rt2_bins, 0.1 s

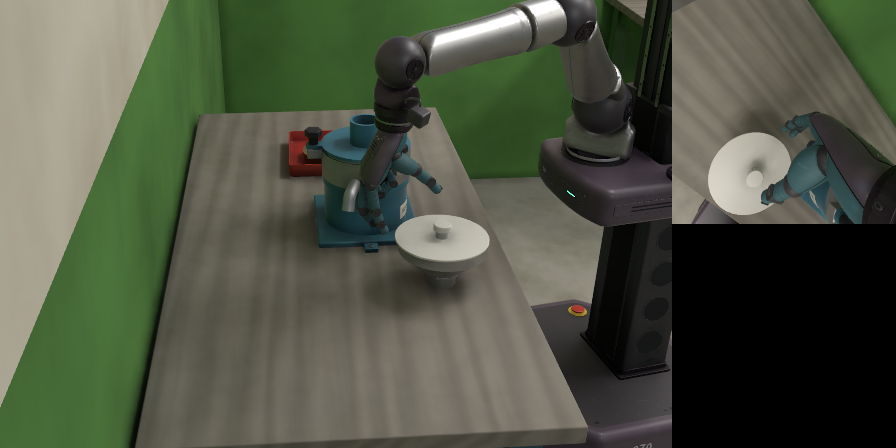R 576 295 151, -54 0 -84, 84 -1 -54, 91, tips 15 -6 124, 24 100 125, 6 99 125, -10 40 66, -22 39 60. Base. Camera 996 1455 784, -22 -85 -48, -97 25 0

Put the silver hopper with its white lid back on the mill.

0 128 128 128 128 129 128 13 128 128 128 128 128 128 128 128 128 128 128 128 128 128 128 128 128 128
